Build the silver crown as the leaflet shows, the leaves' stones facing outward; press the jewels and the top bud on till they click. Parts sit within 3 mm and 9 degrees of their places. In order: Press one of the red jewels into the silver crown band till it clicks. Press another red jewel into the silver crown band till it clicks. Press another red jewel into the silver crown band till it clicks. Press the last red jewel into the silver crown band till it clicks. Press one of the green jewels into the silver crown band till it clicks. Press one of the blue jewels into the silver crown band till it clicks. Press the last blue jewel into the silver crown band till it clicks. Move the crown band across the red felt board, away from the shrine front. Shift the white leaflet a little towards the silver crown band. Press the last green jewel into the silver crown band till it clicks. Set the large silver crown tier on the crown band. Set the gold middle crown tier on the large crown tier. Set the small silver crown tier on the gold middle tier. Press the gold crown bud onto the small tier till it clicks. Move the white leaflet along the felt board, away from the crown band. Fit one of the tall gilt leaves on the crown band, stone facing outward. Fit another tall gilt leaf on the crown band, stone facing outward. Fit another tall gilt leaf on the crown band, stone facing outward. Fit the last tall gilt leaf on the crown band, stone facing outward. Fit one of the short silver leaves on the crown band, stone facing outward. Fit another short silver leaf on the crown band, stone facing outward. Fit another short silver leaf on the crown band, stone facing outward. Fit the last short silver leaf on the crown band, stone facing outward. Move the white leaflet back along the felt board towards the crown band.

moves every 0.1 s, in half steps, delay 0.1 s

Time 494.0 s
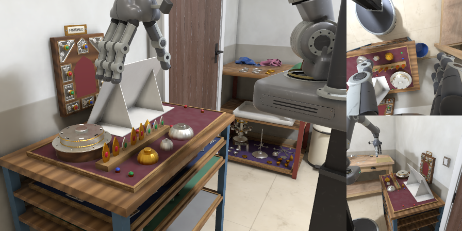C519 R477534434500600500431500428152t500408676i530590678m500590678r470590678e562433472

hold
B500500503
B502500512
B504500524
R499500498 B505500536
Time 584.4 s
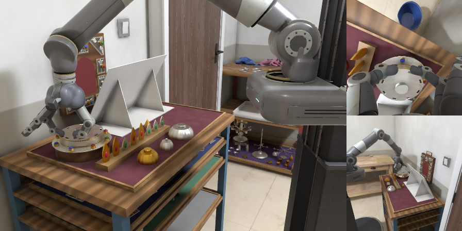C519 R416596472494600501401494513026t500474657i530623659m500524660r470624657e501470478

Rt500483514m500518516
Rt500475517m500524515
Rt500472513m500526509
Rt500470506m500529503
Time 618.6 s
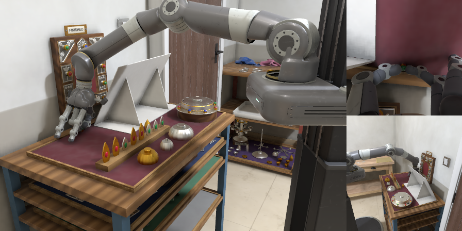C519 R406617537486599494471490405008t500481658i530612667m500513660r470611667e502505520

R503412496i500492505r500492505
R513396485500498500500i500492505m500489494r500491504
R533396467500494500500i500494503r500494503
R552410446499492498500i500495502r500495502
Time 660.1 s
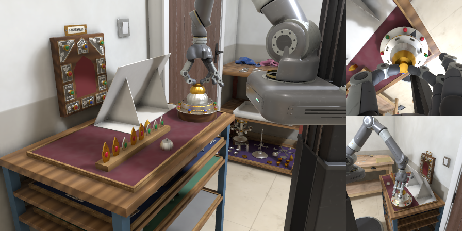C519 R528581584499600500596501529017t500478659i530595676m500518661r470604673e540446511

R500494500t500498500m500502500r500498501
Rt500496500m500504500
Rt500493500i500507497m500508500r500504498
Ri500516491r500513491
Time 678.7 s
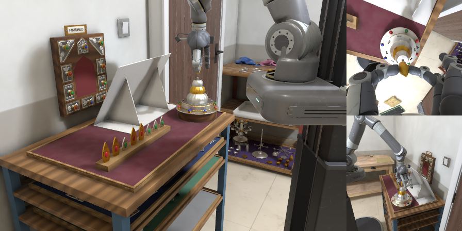C519 R528566583502600510523490597019t500477657i530594676m500519660r470594676e553437503

hold
R500512500504502500500
R498522501506502499500
R497522499505500497500
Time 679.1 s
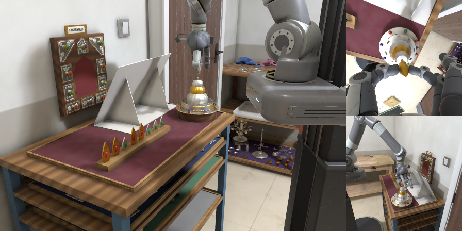C519 R528567584502599512523488597019t500477657i530594676m500519660r470594676e553437503

R498516501504500498500
R500514500
R502512499
R500510500
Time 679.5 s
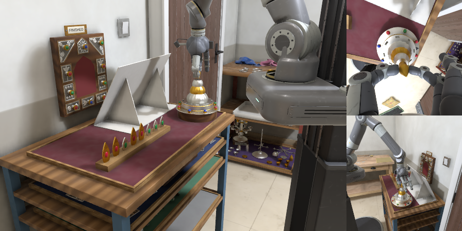C519 R527571584504599514523485596019t500477657i530594676m500519660r470594676e551438504

R500506500
R500504500
hold
hold
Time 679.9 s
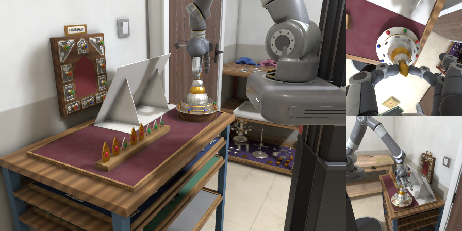C519 R527572584503599514523485596019t500477657i530594676m500519659r470594676e550438504

R500504500
R500508500
R500512500
R500514500500500500500
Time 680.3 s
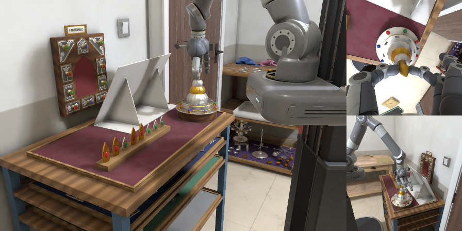C519 R527573584503599515523485596019t500477657i530594676m500519659r470594676e550439505

hold
hold
R500504500
R500498500
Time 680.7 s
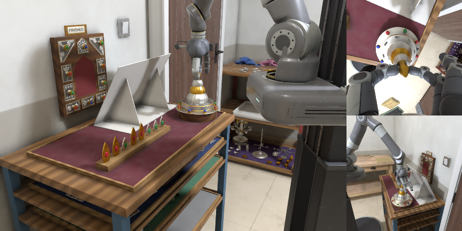C519 R527573584503599515523485596019t500477656i530594676m500519658r470594676e550439505

R500498500
hold
hold
R500498500t500505498m500490496
R500496500t500500499m500499500
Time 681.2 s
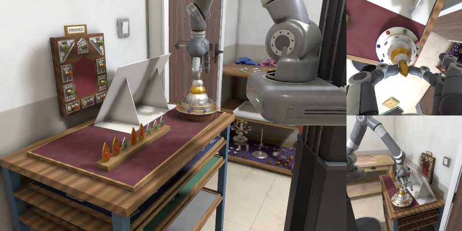C519 R527573584503599515523485596019t500477657i530594676m500519659r470594676e550438504

R500496500t500499500m500501500
R499496498t500497499m500502499
Rt500496500m500503499
Rt500493501i500509496m500507500r500509496
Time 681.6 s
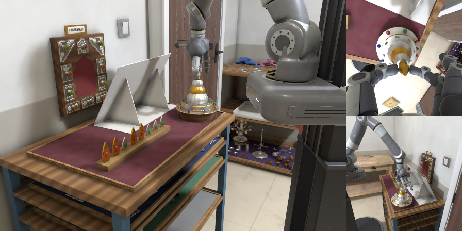C519 R527572584503599515523485596024t500474657i530594676m500521659r470594676e550438504

Rt500495501i500519490r500519490
Rr500520488
Rt500499500i500515490r500516489
Rt500496504i500506496m500505504r500506495
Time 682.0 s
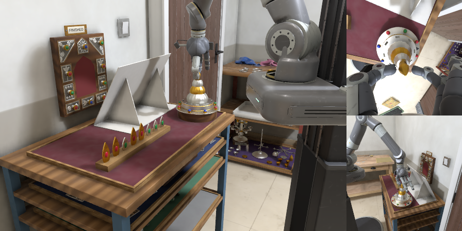C519 R527572584503599515523485596035t500469658i530610668m500527660r470610668e550438504

Rt500483515i500495503m500520515r500494504
Rt500461520i500483510m500543519r500482511
Rt500448515i500477513m500553513r500477514
Rt500456505i500482509m500537504r500481510
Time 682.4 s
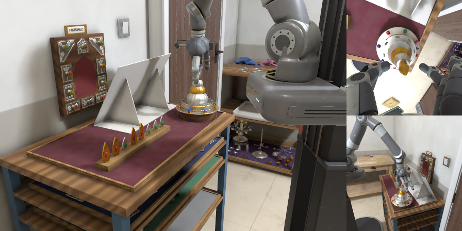C519 R527572584503599515523485596091t500444676i530604671m500559678r470605671e550438504

hold
Rt500488497m500508499
hold
Rt500500499i500497500m500500499r500498500
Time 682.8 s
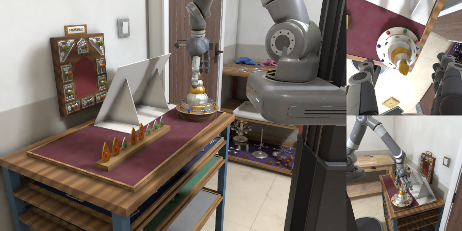C519 R527572584503599514523485596152t500408677i530591678m500589679r470591678e550438504

R500484500t500510500i500489501m500489500r500490500
R500464500t500511500i500487501r500488500
R500452500t500510499i500488500m500490499r500489499
R500450500t500508499i500490499m500490499r500489499
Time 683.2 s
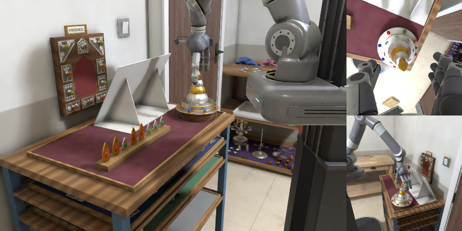C519 R527568584503599515523485596141t500416677i530581679m500580679r470581679e552437502

R491452500500494500500t500507499i500490499m500489499r500489499
R481456498502486499500t500506500i500489500m500488500r500488500
R471464496502478499500t500507499i500488500m500488500r500487500
R463470496502472499500t500508499i500488500m500487500r500487500
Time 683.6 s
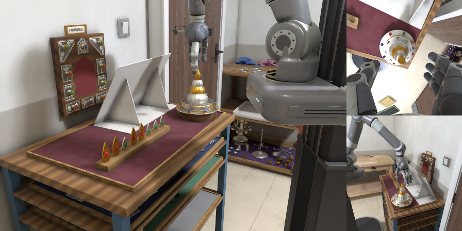C519 R524556584502599516515484597117t500425676i530566678m500565678r470566678e555434497

R458476496502470499500t500509499i500488500m500488500r500487500
R458480496502470499500t500509500i500488500m500488500r500487500
R457484494503470501500t500510500i500488500m500488500r500487500
R458486496503470501500t500511500i500488500m500488500r500488500
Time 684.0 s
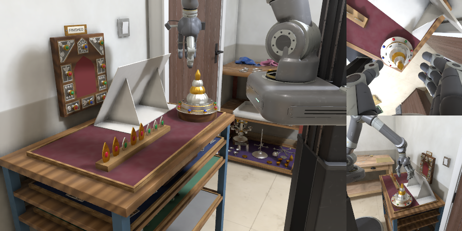C519 R515551582499598517492482598092t500435676i530551678m500550678r470550678e556433495

R458486496503468501500t500511500i500488500m500488500r500488500
R458486496503468501500t500511500i500488500m500488500r500488500
R460484495503470501500t500512500i500489500m500489500r500490500
R460484495503470501500t500512500i500495500m500495500r500496500
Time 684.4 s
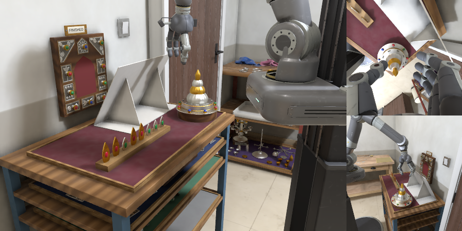C519 R507548582495598519471480594069t500446676i530538678m500538678r470537678e556433495

R458484496501470502500t500512500i500496500m500496500r500497500
R461486497501470502500t500512500
R459486497504470503500t500512500i500498500
R460486495504470503500t500504500i500496500m500497500r500497500
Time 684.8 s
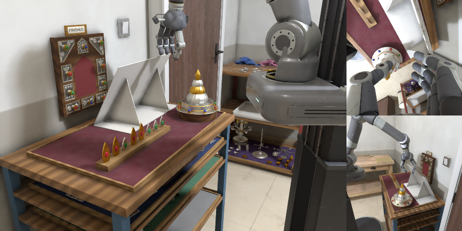C519 R496544581489598518448479583047t500461676i530531678m500531678r470531678e555433495

R458484496502470504500i500499500m500499500r500500501
R459484497501470502500t500504499i500498500m500498500r500499500
R459488497501470502500t500513497i500495499m500495499r500495499
R458490496502468504500t500501500i500501500m500501500r500500499
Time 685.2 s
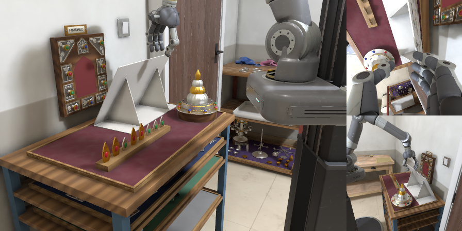C519 R487541580483597516430477568040t500465675i530529678m500529678r470530678e555434497

R460494495502468504500t500500501r500501500
R460500495501470502500r500503501
R468514498501478502500
R481530498501486502500
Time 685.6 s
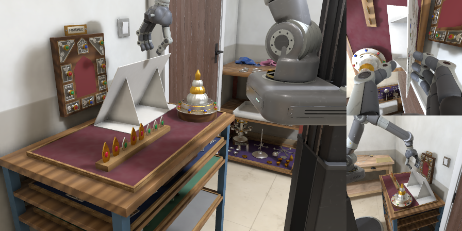C519 R478541578478597513417475549039t500468676i530530678m500530678r470530678e553436500

R494524501
R500510500
hold
hold
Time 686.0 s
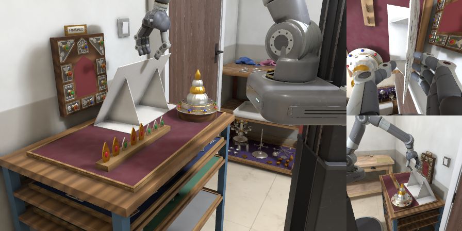C519 R476545578477597512415474546039t500468676i530530678m500530678r470530678e551437502

R493512503e499504512
R487524506
R486528509
R486526507
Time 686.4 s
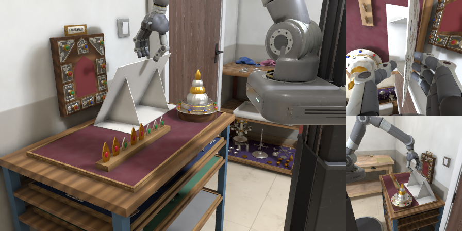C519 R474548579477597512415474546039t500468676i530530678m500530678r470530678e550438504

R487522506
R490520507
R492516506
R495512503
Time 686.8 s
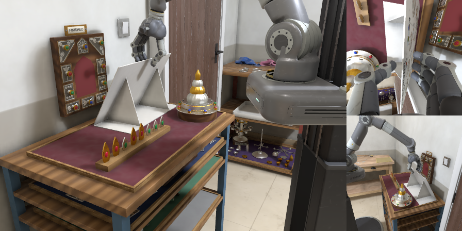C519 R472553581477597512415474546039t500468676i530530678m500530678r470531678e547441507

hold
R500502500
R500500500
hold
Rt500504500i500496500m500496500r500495500
Rt500505500i500495500
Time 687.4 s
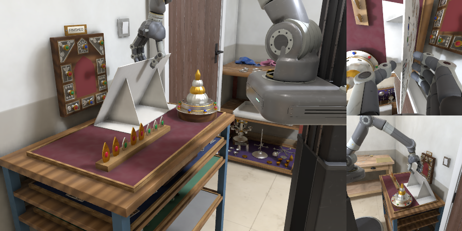C519 R471554581477597512415474546039t500468676i530530678m500530678r470531678e546442508

Rt500505500m500496500r500495500
Rt500505500i500495500m500496500r500495500
Rt500505500i500495500m500496500r500495500
Rt500505500i500495500m500496500r500495500
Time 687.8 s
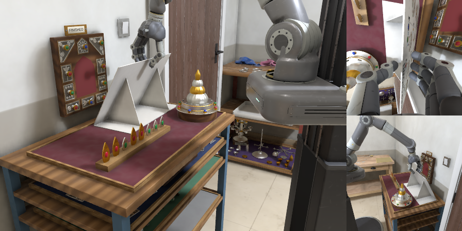C519 R471554581477597512415474546031t500472676i530526678m500526678r470526678e546442508

Rt500505500i500495500m500496500r500495500
Rt500505500i500495500m500496500r500495500
Rt500505500i500495500m500496500r500495500
Rt500505500i500495500m500496500r500495500
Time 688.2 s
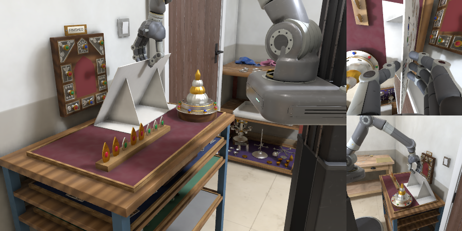C519 R471554581477597512415474546020t500478676i530520678m500521678r470520678e546442508

Rt500505500i500495500m500496500r500494500
Rt500505500i500495500m500496500r500494500
Rt500505500i500495500m500496500r500494500
Rt500505500i500495500m500496500r500494500
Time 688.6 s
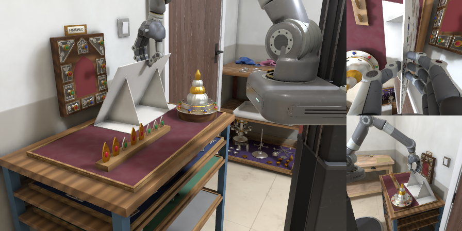C519 R471554581477597512415474546009t500484676i530513678m500516678r470512678e546442508

Rt500499500i500495500m500496500r500499499
Rt500499500i500499500m500495500
Ri500500499m500495500r500500499
Rm500495500
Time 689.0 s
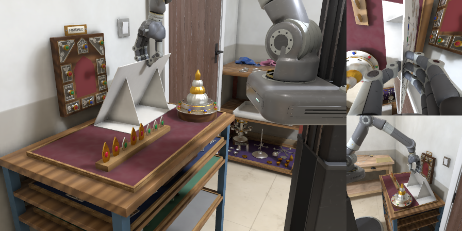C519 R471554581477597512415474546004t500484676i530510679m500511678r470510678e546442508

Rt500505498i500496499m500500499r500498499
Rt500510496i500493498m500498498r500495498
Rt500514494i500492497m500495497r500493497
Ri500492497m500494497
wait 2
R484490508499498498500i500492497
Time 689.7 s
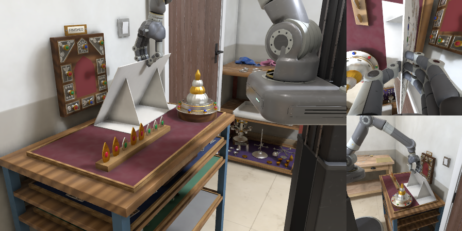C519 R471554581477597512415474546000t500487676i530509678m500509677r470509677e546442508

R468482517498498496500m500495498
R456480523497500493500
R452478525497500493500
R449480527497500493500
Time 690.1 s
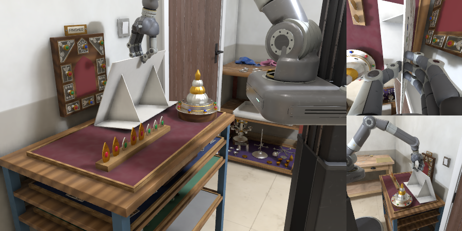C519 R464551585480598510414478546000t500487675i530509678m500509677r470509677e542445511

R449480527497500493500
R452474525497500495500
R458468520498500496500
R471456505
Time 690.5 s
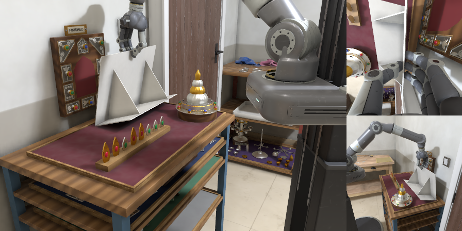C519 R453546591485599507413483547000t500487675i530508678m500509677r470509677e532455517

R481452487502500499500
R480464467
R473482453500500500500
R471494448
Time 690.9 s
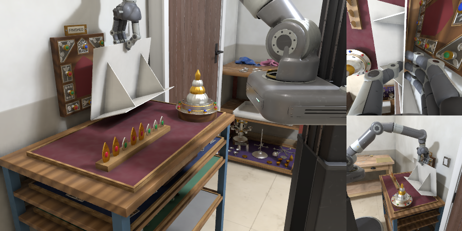C519 R448538586486599508413484547000t500487675i530509678m500509677r470509677e529456515

R471496448
R472498447500502500500
R471498448
R471498448
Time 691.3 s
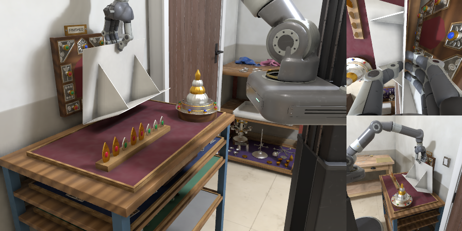C519 R441537575486599508414484548000t500487675i530508678m500509677r470509678e527454509

R471498448i500492496r500493497
R471498448
R472498447500502500500
R472498447
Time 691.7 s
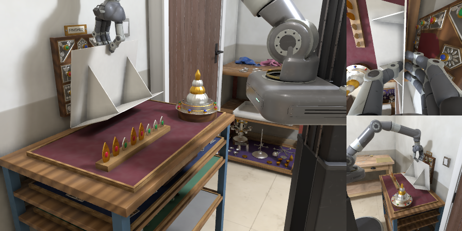C519 R434537563486599508414484548000t500487675i530508678m500509677r470510678e525453504

R471498448
R471498448
R471498449
R471498449498502501500
